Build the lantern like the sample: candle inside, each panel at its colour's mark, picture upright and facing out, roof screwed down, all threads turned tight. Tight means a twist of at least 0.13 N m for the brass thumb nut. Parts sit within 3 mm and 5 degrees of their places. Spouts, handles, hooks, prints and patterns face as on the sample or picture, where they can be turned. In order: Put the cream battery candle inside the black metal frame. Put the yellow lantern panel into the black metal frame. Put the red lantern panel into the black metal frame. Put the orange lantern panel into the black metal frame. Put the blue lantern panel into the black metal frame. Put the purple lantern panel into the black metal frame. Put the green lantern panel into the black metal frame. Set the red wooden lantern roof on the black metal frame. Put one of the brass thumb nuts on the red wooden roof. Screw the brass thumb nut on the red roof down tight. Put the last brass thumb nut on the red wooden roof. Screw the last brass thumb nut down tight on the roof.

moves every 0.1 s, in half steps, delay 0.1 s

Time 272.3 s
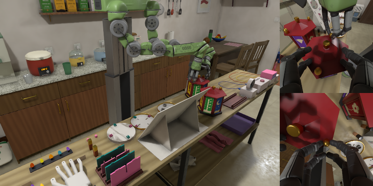C528 R598636565483598503485500401016t517485646i518516647m482507644r482492643e531574561 L620634584455557431416500554080t519548647i518452646m482451646r482548646e572586634

Rt501494500i500505499m500511502r500490502
Rt501497501i500504500m500511503r500490503
Rm500507502r500493502 Lm500504501
Rm500504501
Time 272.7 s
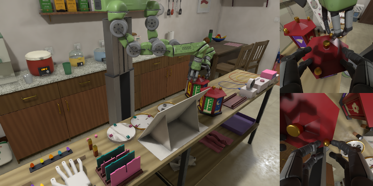C528 R598636565483598503485500401026t518479647i518521646m482518646r482483645e531574561 L620634584456557431416500554080t519548647i518452646m482452646r482549646e572586634

Rr500498501
Rr500498501 Lr500498500
hold
Rm500501500 Lm500503500
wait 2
R496500499 Lr500497501
hold
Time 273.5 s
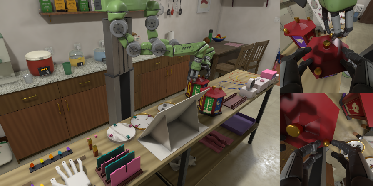C528 R598636565483598503485500401026t519479647i518521646m482521646r482479647e531574561 L620634584456557431416500554080t519548647i518452646m482452647r482549646e572586634

hold
hold
R497500496500476500500
R497500494500456500500
R497500494500458498500
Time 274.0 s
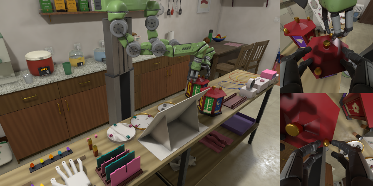C528 R598636565483598502491500400026t519479647i518521646m482521646r482479647e531575561 L620634584456557431416500554080t519548647i518452646m482452647r482549647e572586634

R497500496500470500500 Lr500496500
R497500494500464500500 Lm500502500
R499498494500456500500
R497500494500464500500
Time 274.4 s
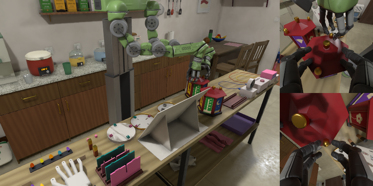C528 R598636563483599496524500403026t519479647i518521646m482521646r482479647e531577562 L620634584456557431416500554080t519548647i518452646m482452647r482548647e572586634

R497500496500480500500
hold
R498500500
Lr500496501
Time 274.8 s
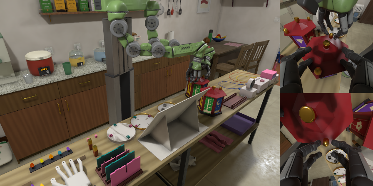C528 R598636563484599494536500407026t519479647i518521646m482521646r482479647e531578562 L620634584456557431416500554080t519548647i518452646m482452647r482548646e572586634

Rt500499500
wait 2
Rt500505500i500496500m500496500r500505500
hold
Rt500505500m500496500r500505500
Rt500505500i500496500m500496500r500506500
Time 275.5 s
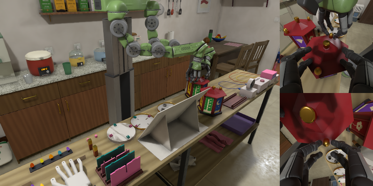C528 R598636563484599494536500407019t519484647i518518646m482518646r482483647e531578562 L620634584455557431416500554080t519548647i518452646m482452647r482548647e572586634

Rt500505500i500496500m500496500r500505500
Rt500501500m500496501r500505500 Lr500497500
Ri500501500m500496500
Rt500507497i500492497m500493497r500508497
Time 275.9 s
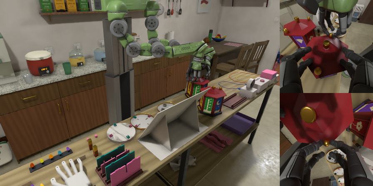C528 R598636563484599494536500407015t519486647i518517647m482514647r482488647e531578562 L620634584455557431416500554080t519548647i518452646m482452647r482548647e572586634

Rt500520491i500475488m500477487r500524487
Rt500530483i500461476m500465476r500536475
R498498500500514500500t500532480i500458472m500466475r500535473 Lr500497500
R497498505498540500500t500531481m500467477r500533475
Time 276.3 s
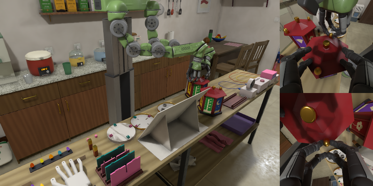C528 R598636563484598494536500407011t518488646i518515646m482506643r482496643e531578562 L620634584456557431416500554080t519548647i518452646m482452647r482548647e572586634

R497498509498562498500e503488495
R500498510500574498500t501530482i500459473e503492491
R501496506500560498500 Lr500498500
R500496502500532500500
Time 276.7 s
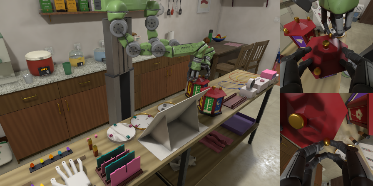C528 R597636565483598500499499400009t517489645i518515645m482506643r482497643e531576562 L620634584456557431416500554080t519548647i518452646m482452647r482547647e572586634

hold
Rt501528483i500460474m500468478r500532476 Lr500498500
hold
Rt501515493i500477490m500483491r500518490
Rt500501500i500499500m500499500r500501500 Lr500499500
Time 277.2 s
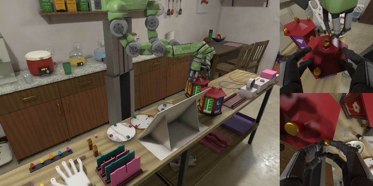C528 R598636565483598502486500401010t518489646i518515646m482506643r482497643e531575561 L620634583456557431416500554080t519548647i518452646m482452647r482547646e572586634

Rt500499500i500501500m500501500r500499500
Rt500499500i500501500m500501500r500499500
Rt500499499i500501499m500501499r500499499
Rt500499499i500502499m500502499r500498499 Lr500499501
Rt501494499i500507500m500507501r500489501 Lr500500501
Rt501493500m500509503r500488502
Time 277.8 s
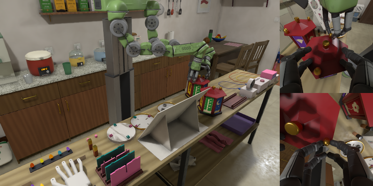C528 R598636565483598502485499401016t518485646i518517646m482509643r482494643e531575561 L620634583456557431416500554080t519548647i518452646m482452647r482547646e572586634

Rt501495501i500503501m500509503r500489503
Ri500499501m500506502
Rm500504501r500496501
hold
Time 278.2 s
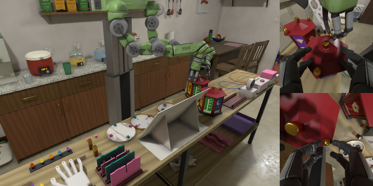C528 R598636565483598502485499401027t519479647i518522647m482519646r482481646e531575561 L620634584455557431416500554080t519548647i518452646m482452647r482547647e572586634

hold
R497498496502478500500 Lr500501500
R499498492502450500500
R500500490500418500500
R502500488500396498500
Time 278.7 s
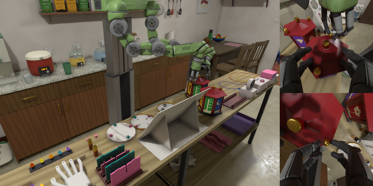C528 R598636564483598499509500400026t519479647i518521647m482520646r482479646e531576562 L620634583456557431416500554080t519548647i518452646m482453646r482548647e572586634

R504500485500384498500
R506500487500382500500 Lm500501501
R508500489500382500500
R511500490500386500500
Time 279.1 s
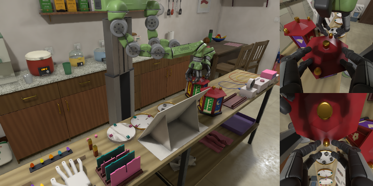C528 R599636561489599488573500432026t519479647i518521647m482521646r482479646e529582563 L620634584456557431416500554080t519548647i518452646m482453647r482548647e572586634

R509500494498406500500
R508498499498432500500
R504500499500458500500 Lm500501500
R500500498500480500500 Lm500500499
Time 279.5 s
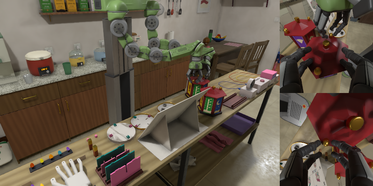C528 R602636560499598483600500493026t519479647i518521647m482521646r482479646e527588564 L620634584456557431416500554080t519548647i518452646m482453647r482548647e572586634

R498500498500492500500
Lr500501501
hold
Lm500499501
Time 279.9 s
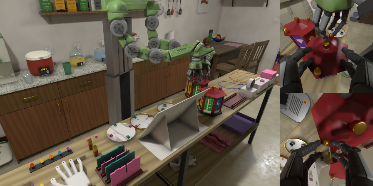C528 R603636559501598483600500503026t519479647i518521647m482521646r482479646e526589564 L620634584455557431416500554080t519548647i518452646m482453646r482548647e572586634

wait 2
Rt500505500i500495500m500496500r500505500 Lr500502500
hold
Rt500505500i500494500m500495500r500505500
Rt500505500i500494500m500495500r500505500 Lm500498500
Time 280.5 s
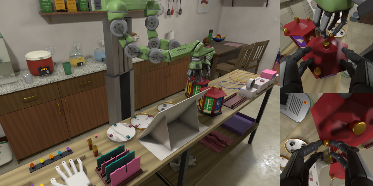C528 R603636560501598483600500503018t519483647i518517647m482517646r482483647e526589564 L620634584456557431416500554080t519548647i518452646m482453647r482548647e572586634

Rt500501500i500494500m500495500r500505500
Ri500498500m500495500r500505500 Lr500502499
Rt500507497i500491496m500493497r500507497
Rt500521490i500473486m500476487r500524487
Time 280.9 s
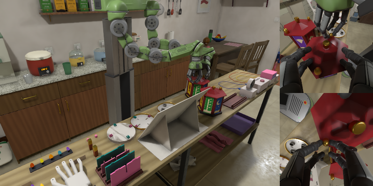C528 R603636560501599483600500503015t519484647i518514647m482512646r482489646e526589564 L620634584456557431416500554080t519548647i518452646m482453647r482548647e572586634

Rt500531482i500459473m500464475r500536475 Lr500502500
Rt500534479i500456467m500465473r500535473
Rt499533480i500456468m500466475r500534474 Lm500497499
hold
R496498501500512500500
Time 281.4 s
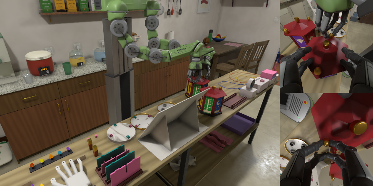C528 R602636559501598483600500503010t519487646i518513646m482505642r482495643e526589564 L620634584456557431416500554080t519548647i518452646m482453647r482548646e572586634

R494498501500536500500e512500500 Lr500502501e502500500
R490498502500560500500
R488498504500582500500 Lm500498501
R486498504500596500500
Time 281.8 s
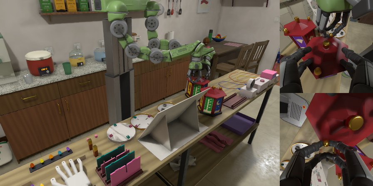C528 R602636560497598483598500479009t517487646i518512646m482505642r482495643e528588564 L620634584455557431416500554080t519548647i518452646m482451646r482548646e572585634

R487498506500600500500
R487496508500600500500e513464492
R489496510500600500500e515472490
R492498511502598500500
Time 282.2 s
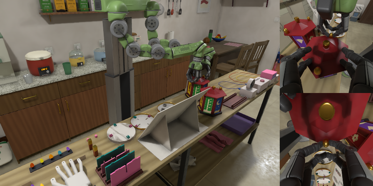C528 R599636561486598489562500422010t515487646i518512646m482505642r482495643e530581563 L620634584455557431416500554080t519548647i518452646m482451647r482547647e572585634

R498498514502588498500t504531480i499458469 Lm500501500r500503500
R502496514500574498500t504530482i498459471m500467476r500533476
R504494513500560500500t501519488i500468478m500469479r500531479
R503496508502542500500t500514493i500474484m500475485r500526484 Lm500502500
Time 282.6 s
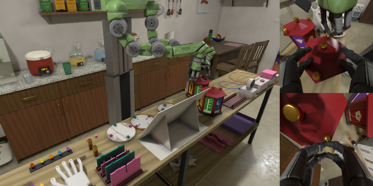C528 R597636564483598499504500400000t519497641i518504642m482505642r482495643e531576561 L620634583456557431416500554080t519548647i518452646m482450647r482548647e572585634

R503498504502520498500t500492505i500506504m500505504r500495504 Lm500502500
Rt500496503i500497500m500498500r500502500 Lm500503500
Rt501506497i500485492m500484492r500516492
Rt500514493i500479488m500477488r500523488 Lr500503500
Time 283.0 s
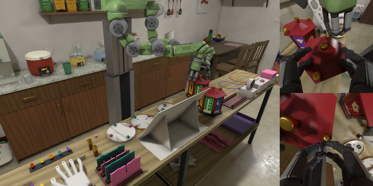C528 R598636565483599503484500401000t518493645i518505645m482507645r482494645e531574561 L620634583456557431416500554080t519548647i518452646m482450646r482548647e572585634

Rt500511494i500483490m500481490r500519490 Lm500503500
Rt500505497i500490494m500489494r500511494 Lm500503500
R498498500t500494501i500505500m500504500r500496500
Rt500486502i500515502m500514502r500486502 Lm500504500
Ri500518503m500515502r500485502 Lm500503501
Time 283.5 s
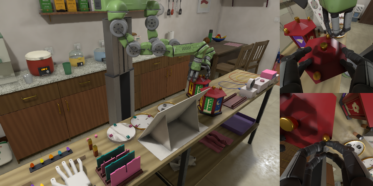C528 R598636565483598503484500401000t518493644i518505644m482506644r482494644e531574561 L620634583456557431416500554080t519548647i518452646m482451646r482548647e572585634

Ri500515503 Lm500503501
Rt500497501i500506501 Lm500503501
Ri500501500
hold
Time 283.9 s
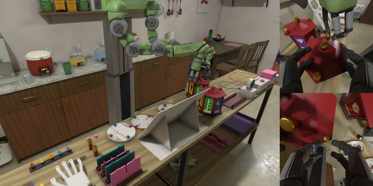C528 R598636565483599503485500401026t518480647i518522647m482521646r482479646e531574561 L620634584456557431416500554080t519548647i518452646m482452647r482549646e572585634

hold
R499498496498476500500
R503498491498452502500 Lr500501500
R504500489500432502500 Lm500503500r500501501
R506500487500420500500
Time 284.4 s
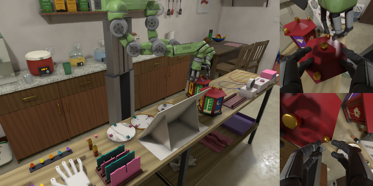C528 R599636564482598499502500400026t518479647i518521647m482521646r482479646e532574562 L620634584456557431416500554080t519548647i518452646m482452647r482549646e572585634

R506500489500416500500
R508500489500416500500
R511500490500426500500 Lr500499500
R513498492500440500500
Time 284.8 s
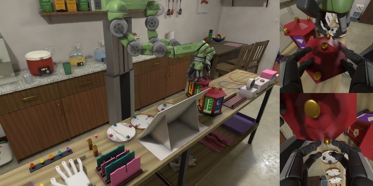C528 R601636561486598489563500422026t518479647i518521646m482521646r482479646e533578563 L620634584456557431416500554080t519548647i518452646m482452647r482549647e572585634

R507498495500460500500t501499499 Lm500502500
R504500497500480500500
R498500498500492498500e500516500 Le502502500
Re500512500
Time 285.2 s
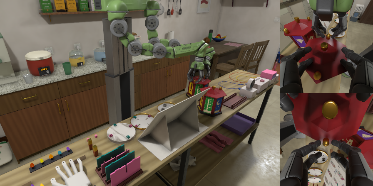C528 R603636560489598486580501440026t519479646i518521646m482521646r482479646e533579564 L620634584456557431416500554080t519548647i518452646m482452647r482549647e572585634

R496500499500500500500
Lr500498500
R498500500
hold
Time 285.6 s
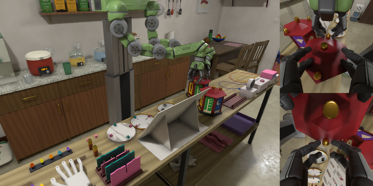C528 R603636560489598486580500440027t519478646i518521646m482521646r482479646e533581564 L620634584456557431416500554080t519548647i518452646m482452646r482549647e572585634

Rt499501500i500498500m500498500r500502500
Rt499504500i500496500m500496500r500504500
R498498502i500496500r500504500
Rt500504500i500496500m500496500r500504500 Lr500497500
R496500503500506500500t500504500i500496500m500496500r500504500
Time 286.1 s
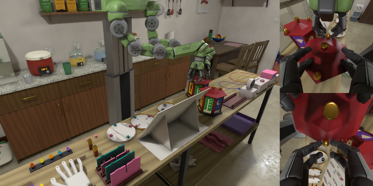C528 R603636561489598486580500440019t518482646i518517646m482517646r482483646e533581564 L620634584456557431416500554080t519548647i518452646m482452646r482549646e572585634

R494500503500528500500i500496500m500496500r500504500 Lm500502500
R492498503500550500500t500499500i500496500m500496500r500504500
R493500505500564500500i500501500m500496500r500504500e507482493 Lr500497501
R493500505500564500500t500501500i500499499m500501500r500501500e505486493
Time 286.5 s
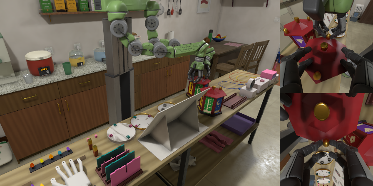C528 R602636561486598489563500423016t518483646i518515647m482513646r482487646e534578564 L620634584456557431416500554080t519548647i518452646m482452646r482549646e572585634

R494500503500540500500t500514495i500481491m500484492r500517492 Lm500502501r500496501
R496498501500516500500t500525488i500465480m500468481r500532480
R496498501t500532481i500456470m500461471r500539471
Rm500466474r500534474
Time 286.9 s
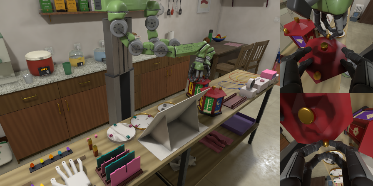C528 R602636562484598492542500409010t518486646i518513645m482505643r482495643e535577563 L620634584455557431416500554080t519548647i518452646m482452647r482549647e572584634

Rt500524487i500466479m500473482r500527482 Lm500501500
Rt500508497i500487495m500490495r500510495
Rt500499500i500501500m500501500r500499500 Lr500495500
Rt500498500i500501500m500501500r500499500
Rt500498500i500501500m500502500r500499500
Rt500498500i500501500m500502500r500498500
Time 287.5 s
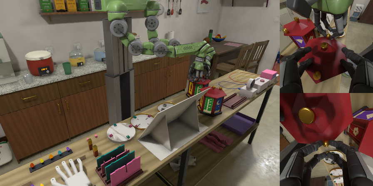C528 R602636562484598492542500409015t518484646i518515646m482507643r482493643e534577563 L620634584455557431416500554080t519548647i518452646m482452647r482548647e572584634

Rt500496500i500504500m500506501r500493501
Rt500496500i500506500m500509502r500490502 Lm500502500
Ri500504500m500509502r500490502
Rm500507502r500492502
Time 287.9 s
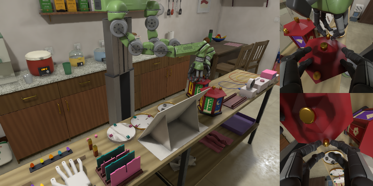C528 R602636562484598492542500409024t518480646i518519646m482514644r482486645e534577563 L620634584455557431416500554080t519548647i518452646m482452647r482548646e572584634

Rt500500501m500505502
Rr500497501
hold
Rm500501500
hold
R498498498500496500500 Lm500503500
R499498496500476498500
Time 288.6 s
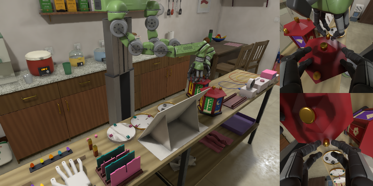C528 R602636562484598492543500409025t518479647i518520646m482521647r482480646e534577563 L620634584455557431416500554080t519548647i518452646m482451647r482548646e572584634

R501500494502456498500
R499500494500452500500 Lr500495501
R501498494500456500500
R501500496500454500500
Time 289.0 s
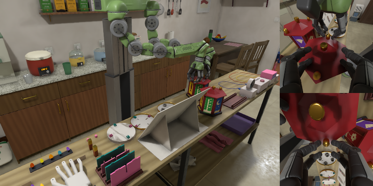C528 R602636561487599488566500425025t518479647i518520646m482521646r482480646e533580563 L620634584455557431416500554080t519548647i518452646m482451647r482548647e572584634

R501500496500452500500
R501500496500464500500
R500500498500480500500 Lm500504500
Lr500496500
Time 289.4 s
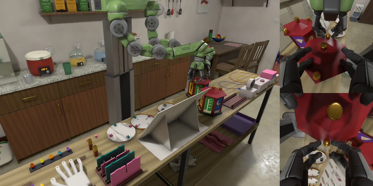C528 R603636560491599486585500447025t518479647i518520646m482521646r482480646e532582564 L620634584455557431416500554080t519548647i518452646m482451647r482548647e572584634

R498498498500498500500
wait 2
R498500500
hold
Rt500504499i500498500m500497500r500502500 Lr500497500
Rt500506499i500496500m500495500r500505500
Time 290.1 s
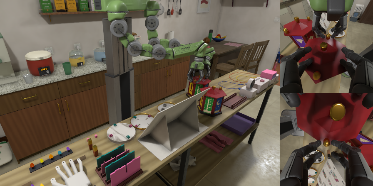C528 R603636560491599485586500449025t518480647i518520646m482521646r482480646e532582564 L620634584455557431416500554080t519548647i518452646m482452646r482548647e572584634

R500500498t500505500
Rt500504500i500496500m500495500r500505500
R498498498498504500500t500502500i500496500m500495500r500505500
R496500501498520500500t500499500i500496500m500495500r500505500
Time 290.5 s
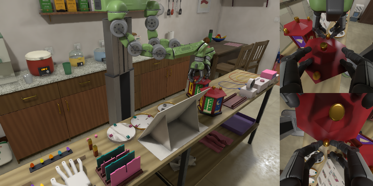C528 R604636560491599485586500449015t518485647i518516646m482515647r482485646e532582564 L620634584456557431416500554080t519548647i518452646m482452646r482547646e572584634

R494500503500536500500t500501500i500499500m500499500r500501500
R492500503500546500500t500514494i500483492m500483492r500517492e506488497
R492500503500552500500t500527486i500467481m500468480r500532480e507488495
R492500503500550500500t500533479i500457469m500461470r500539470 Le498510500
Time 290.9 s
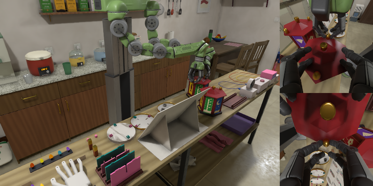C528 R603636561488598487573500431013t518485647i518515646m482509645r482491645e533580564 L620634584456557431416500554080t519548647i518452646m482452646r482547646e572584634

R494498503500542498500t501532480i500457470m500466474r500534474 Lm500503501r500498501
R494498503500530498500t501532480m500466474
R496498501500518500500r500534475
R498498500500508500500 Lm500502500
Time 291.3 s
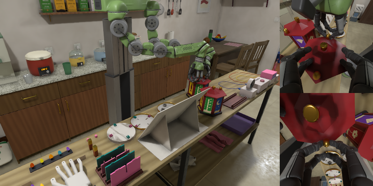C528 R602636562485598491548499413010t518488645i518514645m482505642r482495642e534578563 L620634584456557431416500554080t519548647i518452646m482453647r482548647e572585634

hold
hold
Rt500517492i500476488m500481489r500519489
R498496498t500499500i500499500m500499500r500501500 Lm500502500r500499500
Ri500501500m500501500r500499500
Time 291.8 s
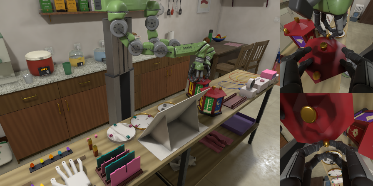C528 R602636562485598492545500411011t517487645i518514645m482505643r482495643e534577563 L620634584455557431416500554080t519548647i518452646m482452647r482547647e572585634

Rt500499500i500501500m500501500r500499500
Rt500499499i500501499m500501499r500499499
Rt500499499i500502499m500502499r500498499
Rt501495500i500505500m500509501r500491501
Rt501494501i500506501m500510503r500489503 Lm500501500
Rt501496501i500503501m500510503r500490503
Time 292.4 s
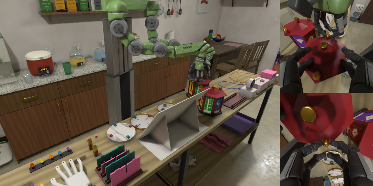C528 R602636562485598492545499411021t518481646i518519645m482512643r482488643e534577563 L620634584456557431416500554080t519548647i518452646m482452647r482547647e572585634

Rt500499501r500494502 Lr500499500
Rm500504501r500496501 Lr500500501
Lr500501500
hold
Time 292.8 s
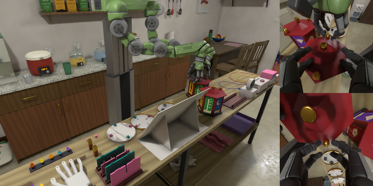C528 R602636562485598492545499411026t518479647i518521646m482520646r482480646e534577563 L620634584455557431416500554080t519548647i518452646m482452647r482547647e572585634

hold
R496490499504498497500t500494500i500506501m500506501r500494501 L494494501
R493482495507498493500t500486499i500511500m500512500r500488500 L495482505502500500500
R488476488516494485500t500484499i500516500m500516500r500484500 L499462520502494498500e491496509
R481474481523492478500t500484500i500518500m500518500r500482500 L505452542502488498500m500499500
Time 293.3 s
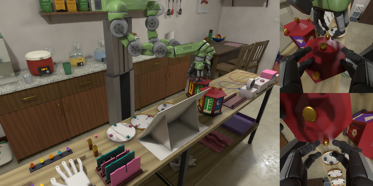C528 R602634561488599495547501412042t518470646i518528647m482528647r482472647e530579561 L620632584456558431416499554080t519548647i518452646m482453647r482548647e571584635

R476476478528490471500t500485500i500518500m500517500r500483500 L511458569502480498500
R474480476531488467500i500512500m500512500 L517470591500474500500
R475482474531486467500t500495500 L521478602500472500500
R479484473531486465500e468526479 L522484598498474500500e495496541
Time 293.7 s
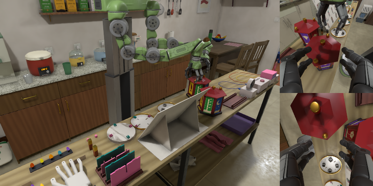C528 R599630558507599513553507416076t518453646i518546647m482545647r482455647e520587555 L623625597466558426409500542080t519548647i518452646m482452647r482548647e568582640

R480488475531486465500 L519488578498480500500
R478490475530488463500 L511492557500484502500
R477490473528488461500 L505494532500490502500
R477486473528490461500 L500496512500496500500
